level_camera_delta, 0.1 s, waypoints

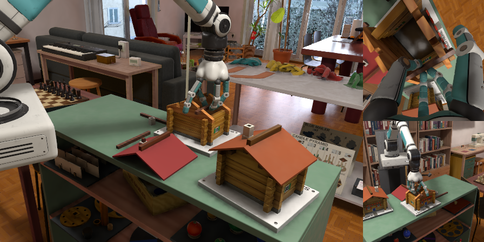R 102 343 948, 0 100 1, 79 1 -61, 16, tips 0 -17 147, 91 -30 144, 10 13 146, -9 13 146, -91 -30 144. Base. Camera 470, 1 39 92, 100 -3 0

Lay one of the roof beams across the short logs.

R500499500499500500511t500495500i517495490m504504500r497504500l486496492 B500501500
